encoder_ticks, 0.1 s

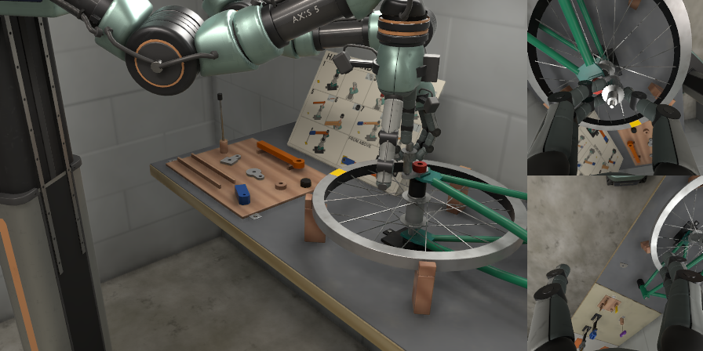R joints 47 -12 68 -9 -115 -85, 619 -137 1159, 0 0 -100, 0 100 0, 126, tips 0 -75 146, 12 74 147, -12 74 147. L joints 38 -5 60 -4 -95 34, 619 193 1022, 4 0 -100, -85 -52 -3, 21, tips 0 19 145, 12 -20 146, -12 -19 146. Torso joints 930. Base. Camera 681 -831 1461, -30 85 -44, 95 32 -2
2581,1906,2823,1941,737,1083,126,0,-75,146,12,74,147,-12,74,147,2480,1989,2727,1999,963,2438,21,0,19,145,12,-20,146,-12,-19,146,930,0,0,2048

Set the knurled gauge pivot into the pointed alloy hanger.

2581,1906,2824,1940,736,1083,126,0,-75,146,12,74,147,-12,74,147,2481,1997,2725,2017,961,2124,6,0,7,141,12,-10,143,-12,-10,144,930,0,0,2048
